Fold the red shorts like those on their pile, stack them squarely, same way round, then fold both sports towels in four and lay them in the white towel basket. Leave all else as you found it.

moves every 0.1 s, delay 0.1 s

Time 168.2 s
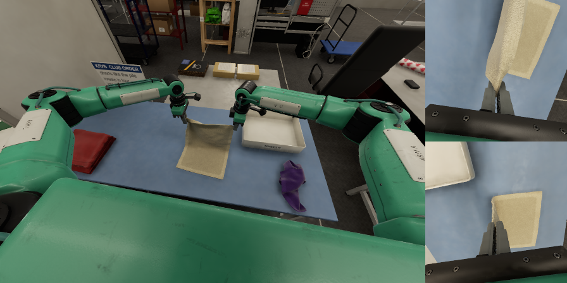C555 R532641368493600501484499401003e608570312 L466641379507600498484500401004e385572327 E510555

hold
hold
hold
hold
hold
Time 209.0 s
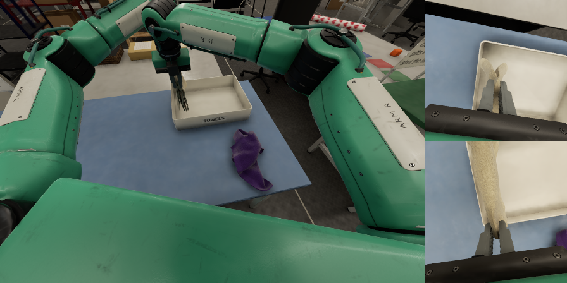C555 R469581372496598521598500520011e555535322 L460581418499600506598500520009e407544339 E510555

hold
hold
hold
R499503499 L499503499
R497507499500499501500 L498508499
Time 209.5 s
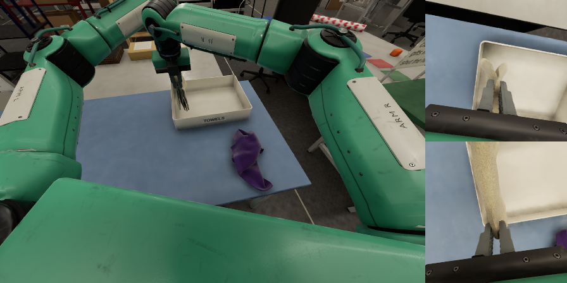C555 R469582372496598521598500520011e555535322 L460581418499600506598500520009e407544339 E510555

R496510499 L497511499499499501500
R497511499 L497510499
R498511499500500501500 L497510499
R498512499 L497512499500500501500
R498513499500499501500 L498514499
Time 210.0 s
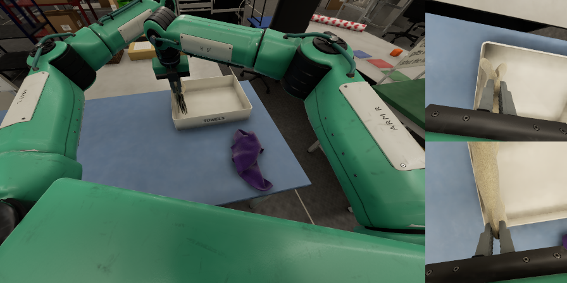C555 R467588373495598520598501520011e554538322 L458588418498600505598501520009e406547339 E510555

R498515499500499502500 L498515499
R499515499 L498515500500499501500
R499515499499499502500 L499515499500499502500
R500516498499499503500 L501516499500499504500
R502516499499499504500 L502516499499500505500
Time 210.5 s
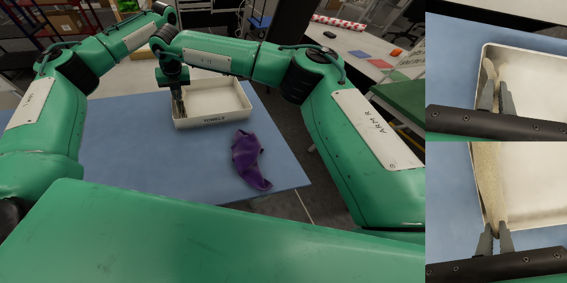C555 R466596373492598519598504521011e554543323 L457596419496600504598503520009e406551339 E510555

R505516499499498506500 L505516499499500506500
R507516500499498506500 L508516500499499506500
R509516501499499506500 L509516500499499506500e519503507
R510516501499499506500 L510516500499500506500e521502507
R512515501499499507500 L512514501499500506500
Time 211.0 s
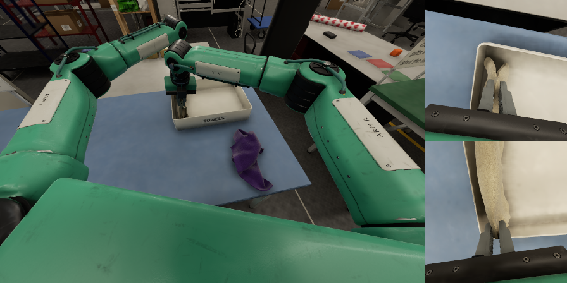C555 R469605373483597517596513523011e561551324 L459606419486599502597514521009e412554341 E510555

R514514501499499506500 L514514501499500506500
R517513502499499506500 L516514502499499506500
R517513502499499506500 L516513502499499506500
R517513503499499506500 L517513502499500506500
R516512502499499505500 L517512502499500506500
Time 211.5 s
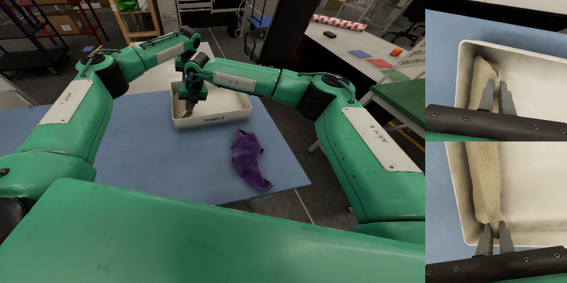C555 R476613375472595515594524524011e572558323 L467613421476597499595524521009e424556344 E510555

R515512502499499505500 L516512501500500505500
R515511502499499504500 L515511501500500504500
R514510502499499504500 L514510501499500504500
R513509501499499503500 L513509501499500504500
R513508501500499503500 L512508501500500503500
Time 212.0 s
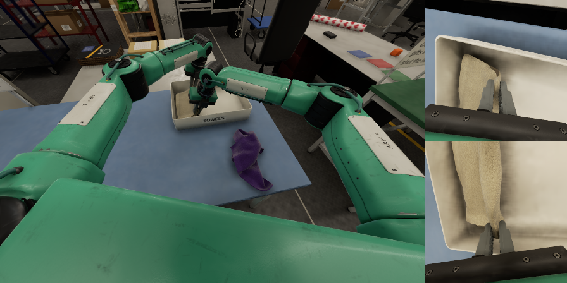C555 R484620376465593513592531526011e581565322 L475620422468595498593531521009e438559346 E510555

R512508501500499503500 L511508501500500503500
R511507501 L510507500
R509505501499500502500 L510506500500500502500
R508505501499500502500 L508504500500500502500
R508505501500500502500 L507504499500500503500
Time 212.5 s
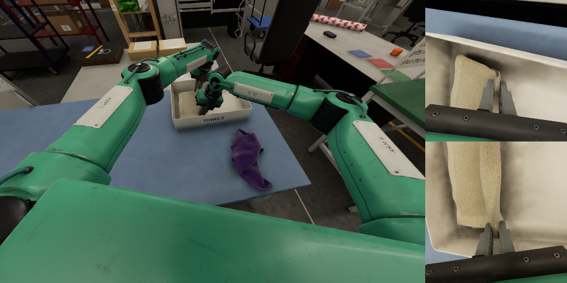C555 R489624377462592511590535526011e587569320 L480624424465594497591535521009e450562345 E510555

R508504500500499502500 L506504499
R507503500500499502500 L506504498500500502500
L503502498
R501500499
L499498497
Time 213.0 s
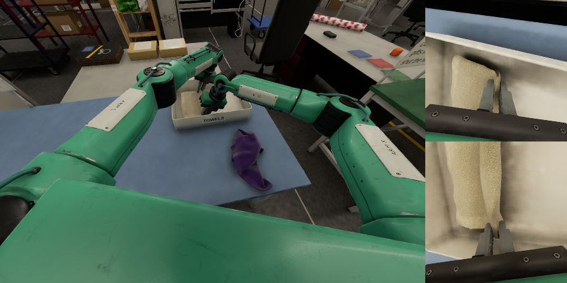C555 R492626378459591511589537527011e590571319 L483626425462593497590537520009e460564343 E510555

hold
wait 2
L500498496
L499498495
hold
hold
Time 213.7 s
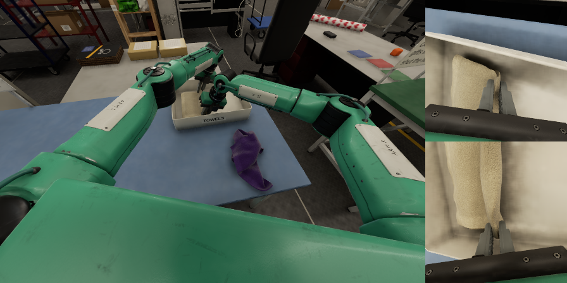C555 R492626378459591511589537527011e590571319 L483626424462593497590537520009e459564344 E510555

hold
L500498496
hold
hold
hold
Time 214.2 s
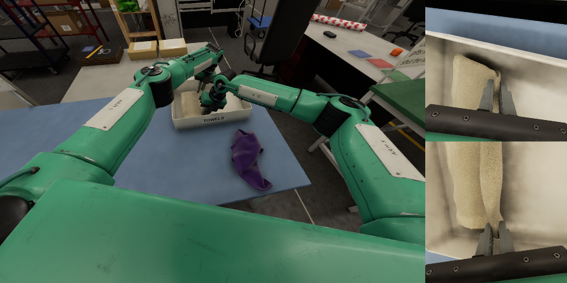C555 R492626378459591511589537527011e590571319 L483626424462593497591537520009e458564344 E510555

R502499499500501500500 L500499498500500499500
R504499500500501499500 L502498498
R505498500501501498500 L504498498500500498500
R505498500501501497510 L505498498501500497510
R505499500501501496503 L504499498501500496504
R505500500501501495515 L504499498501500496514
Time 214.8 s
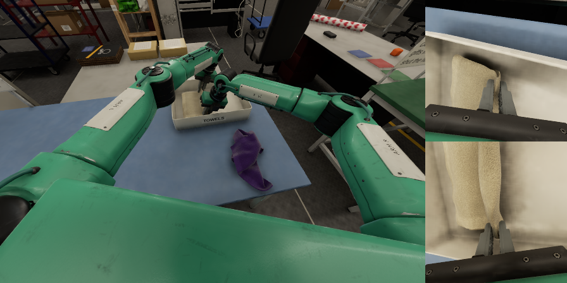C555 R494626379462592512591534525011e590570319 L484626424465594497592534520012e458564344 E510555

R505500500501501495500 L505499498501500496500
R506499500501501496528 L505498498501500495519
R507499500501501496500 L506498498501500495500
R507499500501501495512 L505499499501500495512
R506499500501501495500 L506500499501501495500
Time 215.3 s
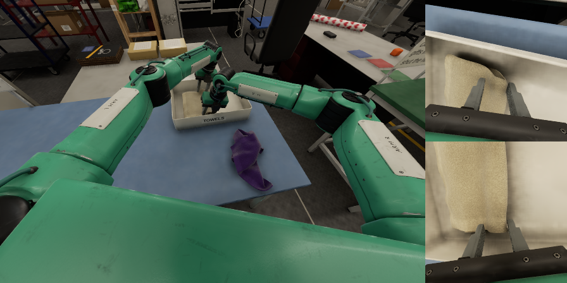C555 R497626379470594514593526524039e590567319 L487626425473596499594526521039e455563344 E510555

R506499500501501495509 L506499499501501495509
R507500500501501495500 L507498499502500495500
R507499501501501495500 L507498499502500495500
R508497501501501495500 L508497500501500495500
R509494501501501496500 L508494501501500496500
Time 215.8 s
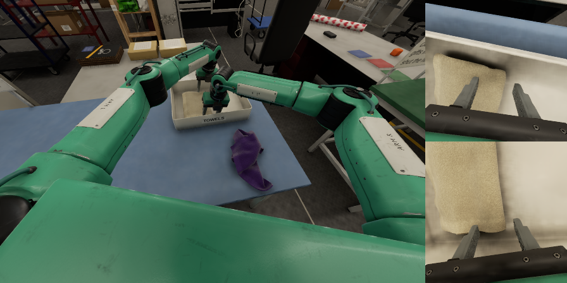C555 R500626380479596516596517523060e589564320 L491626425482598501596517521060e451564345 E510555

R509492501501501496500 L509491500501500496500
R509490500501501496500 L508489499501500495500
R506487499501501496500 L505487498501500495500
R504485497501501496500 L502484496501500496500e493493502
R502480495501501496500 L502479494501501497500e489489501
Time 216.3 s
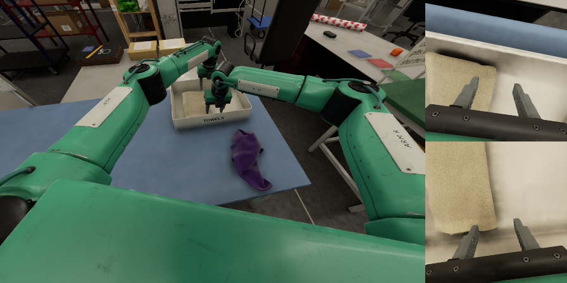C555 R504622381486597518597510521060e589560320 L495622426490599503597509521060e450562345 E510555

R501474494501501496500 L501474493501501497500
R501469494501500497500 L501469493501500496500
R501467493500500497500 L500467493501500496500
R501468492500501497500 L501467492500500497500
R501470491500501497500 L502470491500500498500
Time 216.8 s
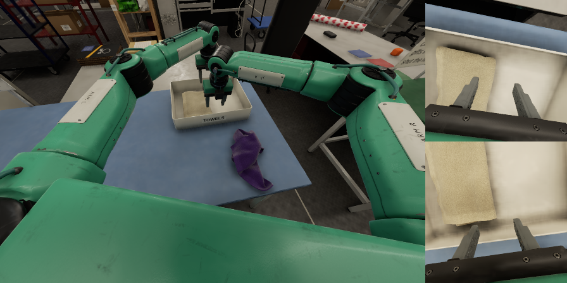C555 R505608378493598520598503520060e589550321 L496608424497600505598502520060e441555346 E510555

R502472490 L502471489
R503473488 L502472487500500499500
R503473486 L503472486e496486500
R504473484 L504472484
R504473482 L504473482
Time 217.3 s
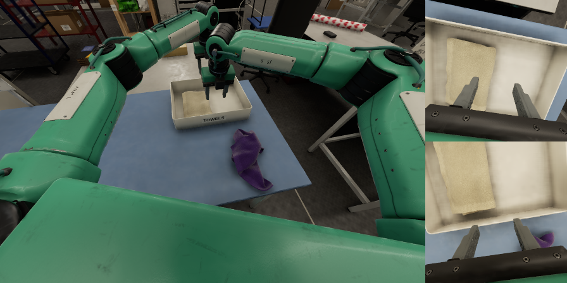C555 R506594373495598520598501519060e591542319 L497594419499600505598500520060e435549345 E510555

R504476482 L504476482
R503484489 L502484489
L501493495
hold
hold
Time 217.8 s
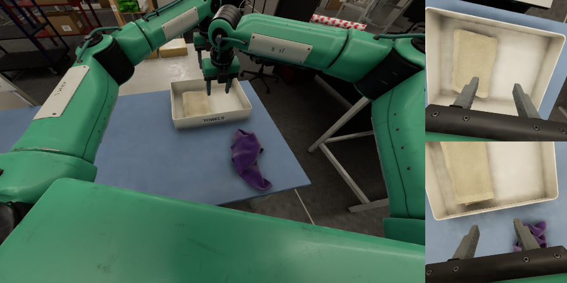C555 R507585367496598520598501519060e594537318 L498585413499600505598500520060e432545345 E510555

hold
hold
R500499498
R500499498 L501500500
hold
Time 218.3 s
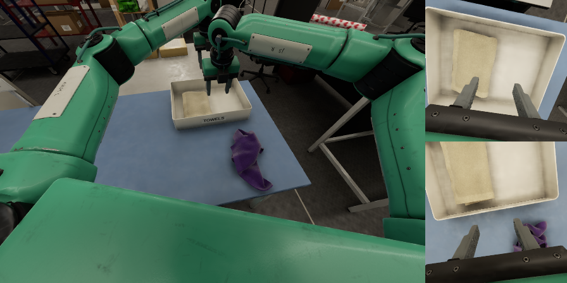C555 R507585367496598520598501519060e594537318 L498585413499600504598500520060e432545345 E510555

L501499499
hold
hold
R505500494500502500500 L497500496
R511501490499505500497 L494502493
R514502487499506500500 L493503491
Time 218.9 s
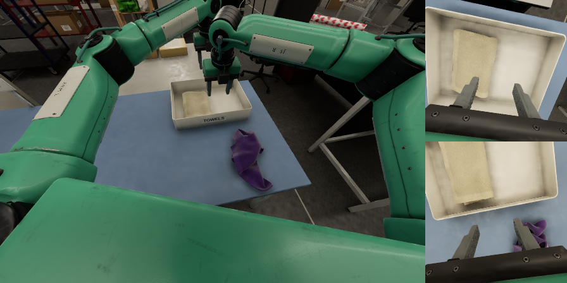C555 R509585365496598520598501517060e594537317 L497585412499600505598500520060e432545345 E510555

R515502486498507500500 L493503490499500500500
R517503485498508500500 L492503490
R519504483498509500500 L492504489
R520505480498510500500 L491505488
R522505478497511500497 L490505486499500500500e485503497
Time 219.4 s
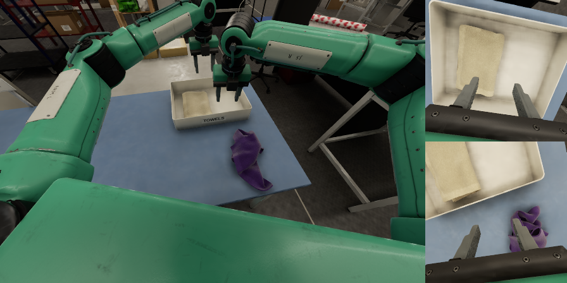C555 R517587358498598517600501503057e603537315 L493588408499600504598500520060e425548344 E510555

R523506476497513500500 L489506485
R524507473496514500500 L489507484499500499500
R526509470496515500500 L488508483
R526510468496516500500 L487508482498500500500
R525510467496517500500 L489509481
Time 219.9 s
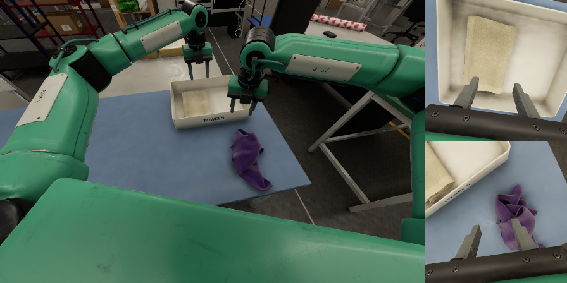C555 R528591346501599512598501481054e615539309 L488591401500600503598500520060e414550342 E510555

R523510466496517500500 L490509482498500500500
R522511465496518500497 L490509482
R520512465497518501500 L491510482
R519512465498518501500 L493510482
R518512466499518501500e521505482 L493509483e488503495
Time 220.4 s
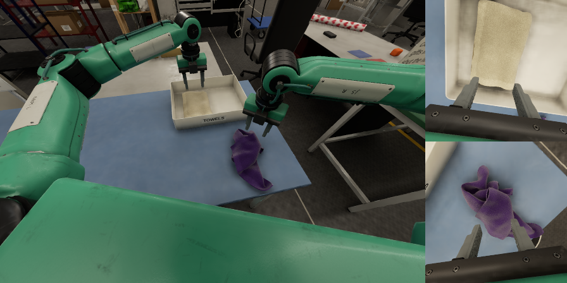C555 R541598327503600505585501448051e627542300 L482597391500600500598500520060e405554339 E510555

R515512468498517501500e517504484 L494509484
R513512471498516501500 L495508485
R511511473498515501500 L497508486
R510510475499513501500 L497507487
R508509477499512501500 L497506488
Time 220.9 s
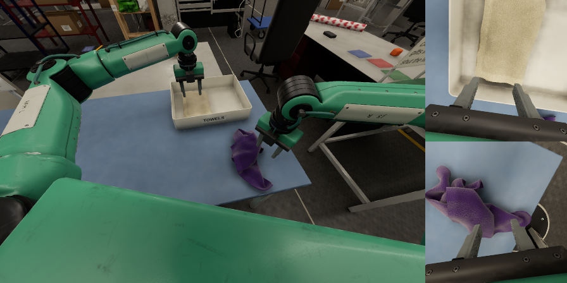C555 R548604312501600502566501425051e637545292 L479602384500600500598500520060e398556337 E510555

R507509479499511501500 L498505490
R505508482499509500500 L499504491
R504507484499508500500 L499504492
R503506485499507500500 L499504493
R503505487499506501500 L499504494
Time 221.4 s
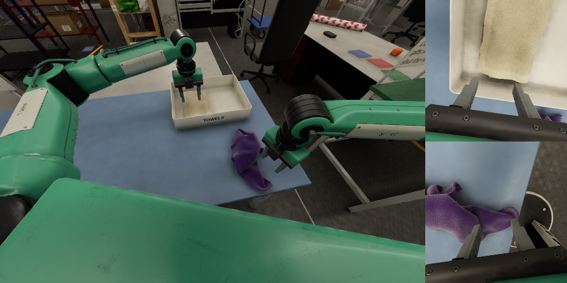C555 R551608302501600501552500415051e641548287 L478605379500600500598500520060e396558335 E510555

R502503491500504500500
hold
R499499499500500500500 L500499499
hold
hold
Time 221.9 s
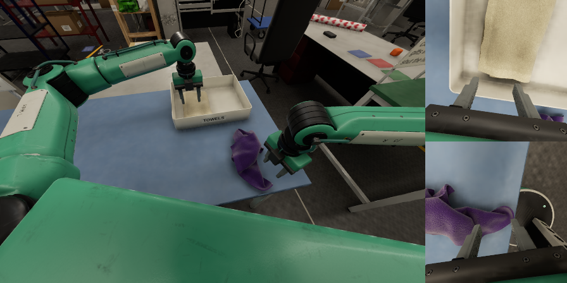C555 R552610299500600500548500412051e643549285 L478606378500600500598500520060e395558335 E510555

hold
R500500500
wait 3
R498497502501498500500 L500499502
R497495506501496500500 L500499505
R496494508501496500500 L500498506
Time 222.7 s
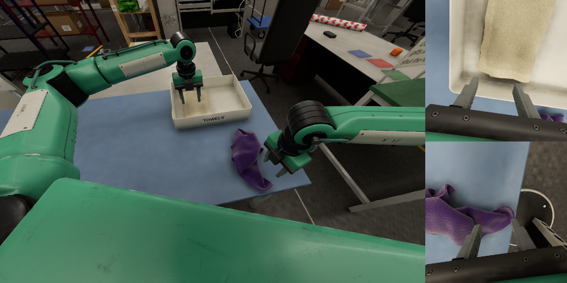C555 R552609300500600501549500413051e642549286 L478606379500600500598500520060e395559335 E510555

R496494508501496500500 L500498507501500501500
R495494508501495500500 L501498507
R495494509501495499503 L501499506
R495493510501495499500e492493508 L500499507
R494493511501494500500 L500498508500500501500
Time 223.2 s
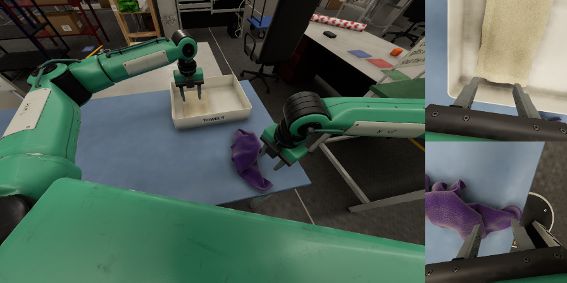C555 R549607305501600502556501417054e640548289 L478605382499600501598501520060e397558336 E510555

R494493511501493500500 L501498508
R493493512501493500500 L501498509
R492492514502493500500 L501499510501500501500
R491492515502493500500 L501499511501500501503
R491492516502492499500 L501498511
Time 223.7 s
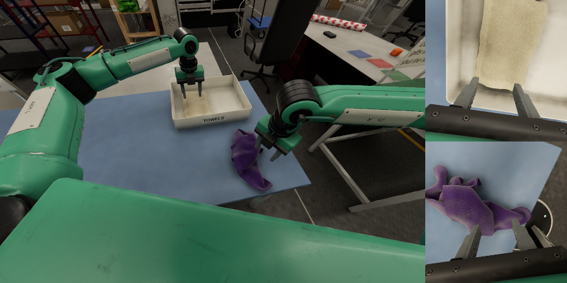C555 R546604312501600504566503425054e636545293 L479605388497600501598502520060e400558338 E510555

R490492517502491499503 L501498512500500501500
R489493519502490500500 L501498513
R488493520502490500500 L502499513501500501500
R487493521502489500500 L503499514501500501500
R486493523502489499500 L503499514501500502500e514494505
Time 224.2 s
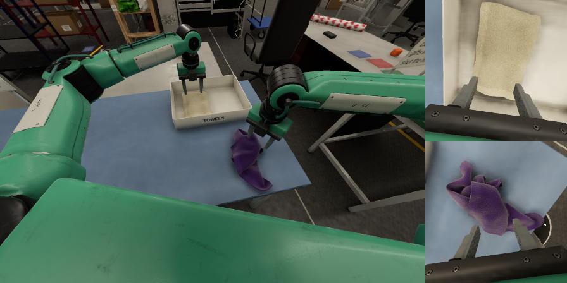C555 R541600321501600507577504436057e630544298 L480605394496600501598504520063e405557340 E510555

R485495524502489499500e484496513 L502498515e515495505
R484496525503488500503e482497513 L503498515501500501500
R484496526503488500500e484498512 L503499515501500501500
R483498527502488500500 L503500515500500502500
R481499529502488501500 L503499516500500502500
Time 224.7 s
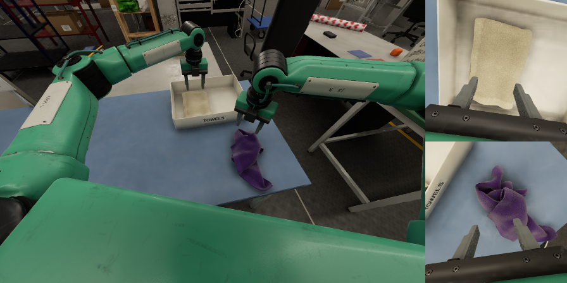C555 R533598335500599511589505454060e622542305 L481605403494600502598506520063e412555342 E510555

R479500531503488502500 L504501516501500502500
R476500533503487502500 L504501517501500502500
R474500535503487502500 L504502517500500502500
R473501536503488502500 L505503517500500502500
R473502536503488502503 L505504517501500502500
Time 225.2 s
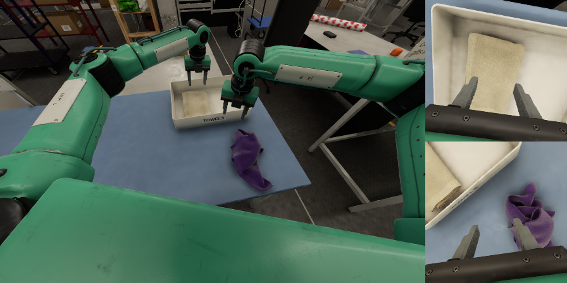C555 R521598352495599514597508476060e610544312 L483606412490599502598510520063e422555344 E510555

R474503534503488502500 L505505516501500502500
R475503532503489502500 L504505515500500502500
R478503528503489502500 L504506513500500502500
R480503525503489502500 L504506511
R482504521503490502500 L504506508501500502500
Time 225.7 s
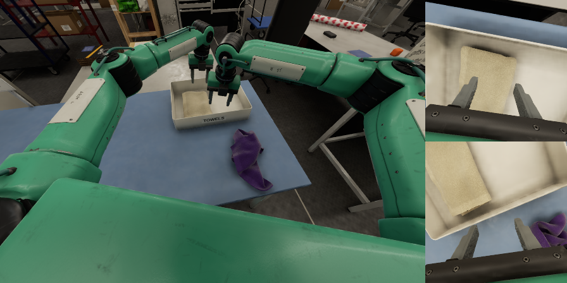C555 R508600370489598516599511497063e596547318 L486609421486599501597513520063e435556346 E510555

R485504517502490501500 L503505506
R489504513502491501500 L502505503501500502500
R491504509502493502500 L501505502
R493507506502495502500 L502505501500500501500
R494509505501496502500 L502505501500500501500
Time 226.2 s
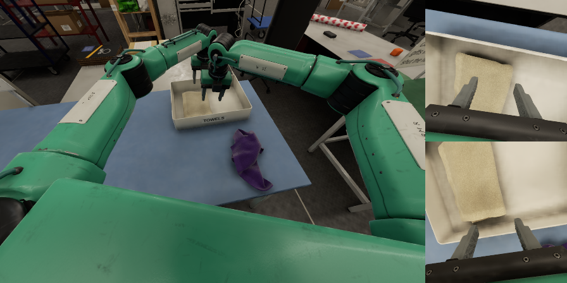C555 R501603379484597517598514515063e588550321 L487612425484599502597515520063e442557346 E510555

R495512504 L502506500500500501500
R496514503500498501500 L501506500500500501500
R496515502501498501500 L501506499
R497515502501498502500 L501506499500500501500
R497515501 L500506499
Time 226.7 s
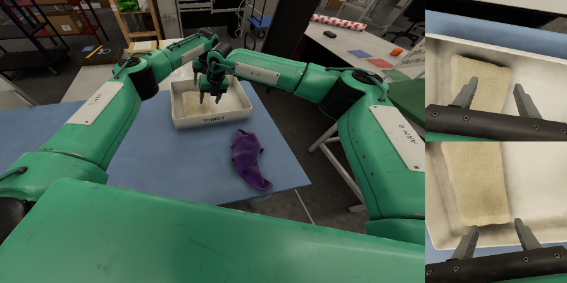C555 R498610382481597517597516520063e586555321 L488616426482598502596517520063e446559345 E510555

R498515501500499501500 L500506499500500501500
R498514500500499501500 L500505498
R499513500500499501500 L501505498
R499513499501499501500 L500504498
R499512499501498501500 L500504498500500501500
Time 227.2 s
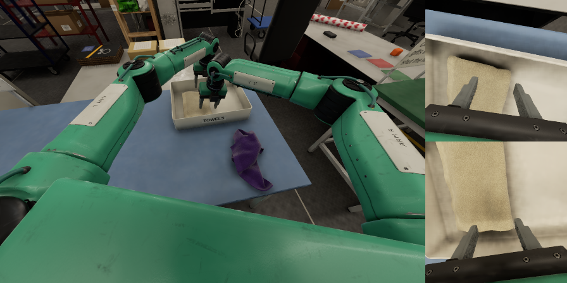C555 R497618382479596516596518522063e585560321 L488620426481598502596518520063e448560345 E510555

R500507499
L500500498
hold
hold
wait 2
R501498499 L500498497
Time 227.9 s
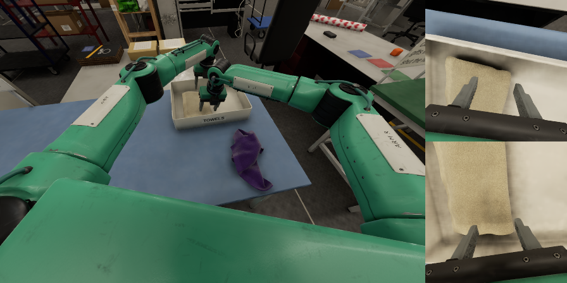C555 R496621383477596516595518524063e585562321 L488621426480598502596519520063e449561345 E510555

hold
hold
hold
R500501499 L500501498
R500503499499500500500 L500504498
R500506499 L499506498
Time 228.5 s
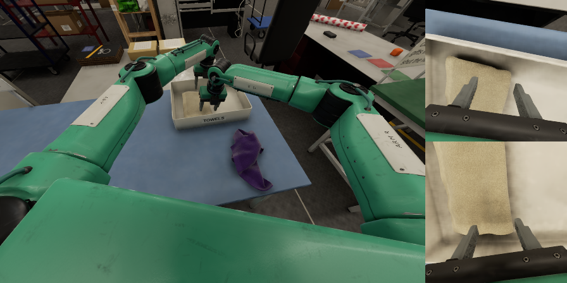C555 R497621383477596516595518524063e585562321 L488621426480598502596519520063e449561345 E510555

R500508499499501500500 L499508498499499500500
R500510499499501500500 L499510497
R500511499498500500500 L500511497
R501510500 L499510497
R501508500499500500500 L499508498499500499500
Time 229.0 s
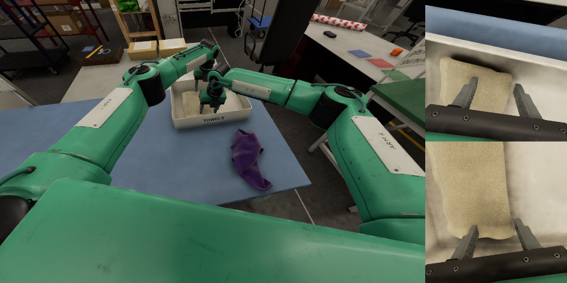C555 R496626383478596514596519523063e584565321 L487626426480598500596519521063e450564345 E510555

R500507499 L499506498
R500505498 L500504497
hold
R501500499
L500499498
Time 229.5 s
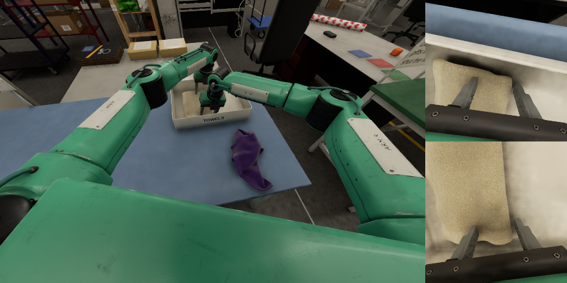C555 R496630383478597513595519523063e583567321 L487630426481598499596519521063e451566344 E510555

hold
R500499499
hold
R500500499 L499500497
R500501499 L499501497
